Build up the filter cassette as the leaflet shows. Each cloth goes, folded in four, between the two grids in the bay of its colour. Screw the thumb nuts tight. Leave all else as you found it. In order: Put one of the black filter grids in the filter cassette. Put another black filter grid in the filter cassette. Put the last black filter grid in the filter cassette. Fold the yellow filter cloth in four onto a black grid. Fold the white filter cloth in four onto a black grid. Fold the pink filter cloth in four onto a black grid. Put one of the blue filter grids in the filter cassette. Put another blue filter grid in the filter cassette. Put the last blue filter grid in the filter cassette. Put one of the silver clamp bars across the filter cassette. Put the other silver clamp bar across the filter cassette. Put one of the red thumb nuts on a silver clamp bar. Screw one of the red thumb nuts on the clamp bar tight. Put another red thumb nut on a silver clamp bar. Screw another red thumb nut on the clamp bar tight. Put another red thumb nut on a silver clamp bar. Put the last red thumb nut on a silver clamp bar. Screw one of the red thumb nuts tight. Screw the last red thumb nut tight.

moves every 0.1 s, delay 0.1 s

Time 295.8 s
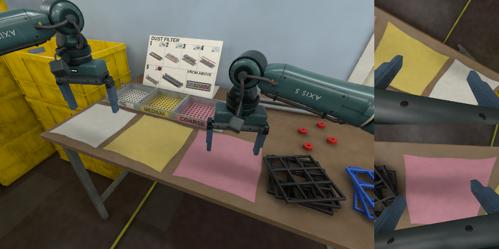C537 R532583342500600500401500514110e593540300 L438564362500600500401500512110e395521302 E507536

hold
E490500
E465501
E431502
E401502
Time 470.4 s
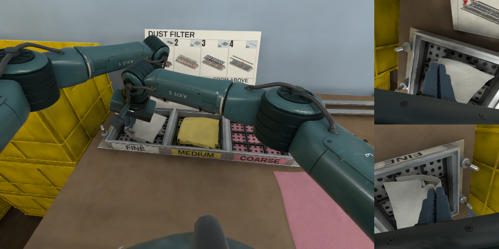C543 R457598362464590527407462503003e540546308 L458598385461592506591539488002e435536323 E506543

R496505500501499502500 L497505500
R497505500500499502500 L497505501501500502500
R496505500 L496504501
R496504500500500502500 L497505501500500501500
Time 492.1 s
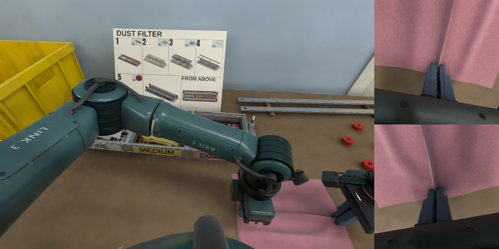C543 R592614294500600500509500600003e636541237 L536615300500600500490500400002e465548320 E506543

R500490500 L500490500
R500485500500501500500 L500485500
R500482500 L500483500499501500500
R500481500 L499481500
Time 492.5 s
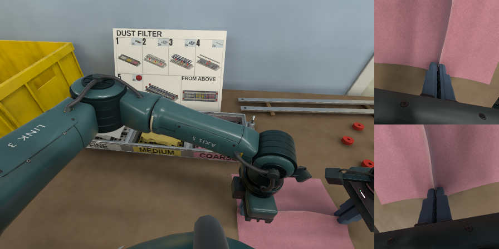C543 R592609294500600500510500599003e636540236 L536610300500600500490500400002e464545320 E506543

R499481500 L499480499
R498479499 L498479499
R498478497 L497479498
R497479497 L497479498
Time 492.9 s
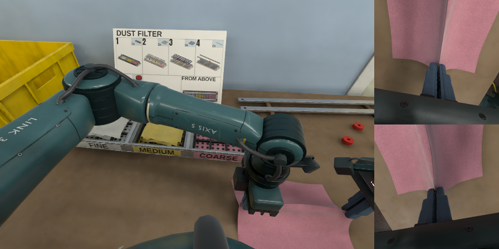C543 R591600294500600500510500599003e636539234 L535602300500600499490499401002e463540321 E506543

R496480497 L496480497
R496481497 L495482497
R496483497 L494483497
R495486498 L494486498
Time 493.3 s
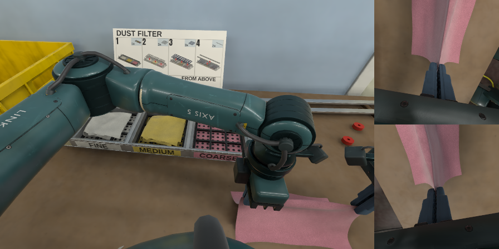C543 R589592293500600500510500599003e636538234 L534593299500600499490499401002e462536321 E506543

R493489499 L493488499
R490490499 L491490499
R487490500 L488491500
R484491500 L484492500
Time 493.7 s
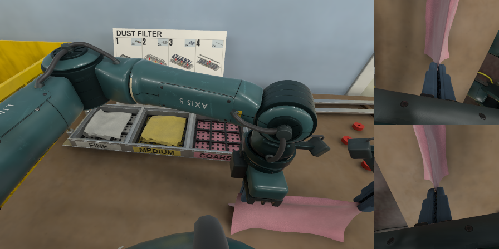C543 R586587292500600500510500599003e636537237 L530588298500600499490499401002e458534322 E506543

R481492500 L481492501
R479493500500501500500 L479492501
R479494501 L478493501
R478495501 L478495501
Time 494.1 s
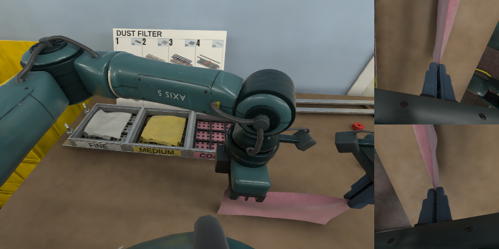C543 R578584292500600500511500599003e635537246 L522585298500600499490499401002e450532323 E506543

R478496501 L478497501
R479498501e493494523 L479498501
R480499501 L480499501
R480499501 L481500501
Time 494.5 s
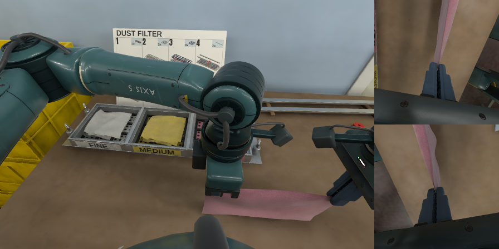C543 R569582293500600500511500599003e633534256 L513583299500600499490499401002e441532323 E506543

R480500500 L481500501501500500500
R481501500 L480500501
R481500501 L480500501
R481500501 L481501501500501501500
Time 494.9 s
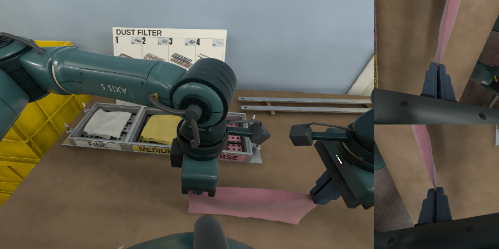C543 R561581293500600500511500599003e629533266 L505582299501600500490500401002e432532322 E506543

R480500501 L481501501
R480501501 L481501501
R480501501 L480500502
R481501501 L480500502
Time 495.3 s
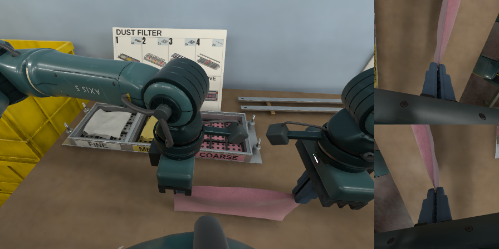C543 R552581294500600500511500599003e624532275 L497583300500600500489500401002e424533320 E506543

R482500501 L481501501
R484500500 L484501501
R487501500500501500500 L488501501
R491501500 L492500501
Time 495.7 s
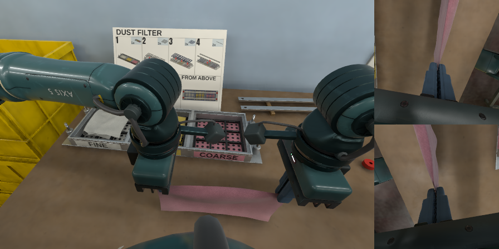C543 R545582294500600500511500599003e618532283 L490583301500600500489500401002e416533318 E506543

R495501500 L495500501
R498500500
L499500500
hold
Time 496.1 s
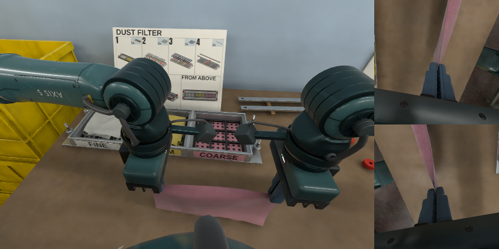C543 R543582294500600500512500599003e617532284 L488583301500600500489500401002e415533317 E506543

hold
hold
hold
hold
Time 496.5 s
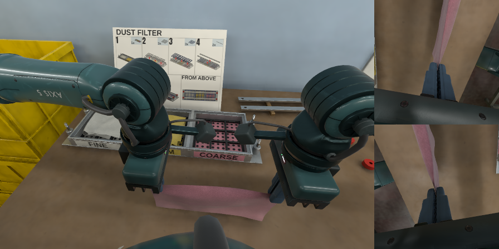C543 R543582294500600500512500599003e617532284 L488583301500600500489500401002e415533317 E506543

R498500500 L498500500
R495500499 L496500499
R491500498 L492500499
R488500497 L488500498500501500500
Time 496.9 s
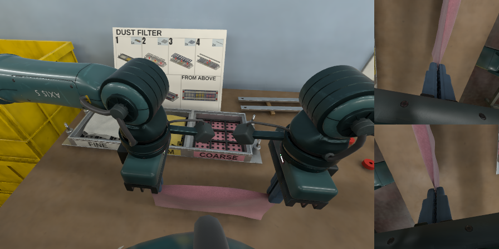C543 R542582294500600500512500599003e616532285 L487583301500600500489500401002e414534317 E506543

R485499498 L485500499e483499492
R484499499500500501500 L484500500e482496490
R485500499 L486500500500501500500e483498491
R487501500 L488501501
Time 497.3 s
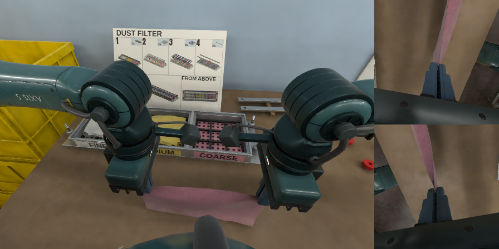C543 R536582293500600500512500599003e610531291 L480583300500600500488500401002e406533312 E506543

R490504504499500500500 L490504504499500500500
R492510506497500500500 L492510507498500500500
R496512509497501501500 L496512510497500500500
R498512511497500501500 L499512511496500501500
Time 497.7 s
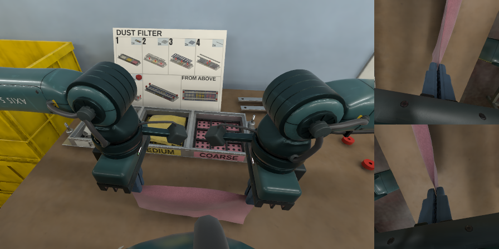C543 R532584295500600498512502599003e607532294 L477585302500600498487498401002e402535310 E506543

R500511512496500501500 L501510512496500501500
R501509513496500500500 L502509513497500500500
R501508514496500500500 L502508514497500500500
R501508514496500501500 L502508514496500500500
